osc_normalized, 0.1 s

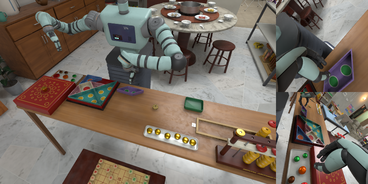R 298 -404 221, -1 0 -100, 63 77 -1, 12, tips 13 27 104, 18 52 105, 3 52 105. L 315 130 73, 32 -2 -95, 94 -6 32, 17, tips 12 -25 104, 18 -54 105, 4 -54 105. Base. Camera 1030 419 727, -68 -23 -70, -32 95 -1

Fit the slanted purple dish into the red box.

[0.000, 0.000, 0.000, 0.000, 0.000, 0.000, 0.70, 0.000, 0.000, 0.000, 0.000, 0.000, 0.000, 0.000, 0.000, 0.000, -0.001, 0.003, -0.010, 0.000, 0.000, 0.000, 0.58, 0.000, 0.000, 0.000, 0.000, 0.000, 0.000, 0.000, 0.000, 0.000, 0.000, 0.000, 0.000]
